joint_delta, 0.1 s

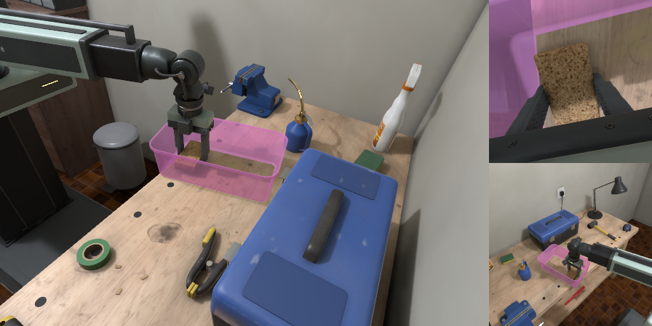R joints -19 90 0 -90 95, 628 196 30, 0 0 -100, 97 23 0, 61. Torso joints 606. Camera 1036 -319 564, -32 69 -65, 87 48 8

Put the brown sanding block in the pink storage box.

R500501500500500491 T493
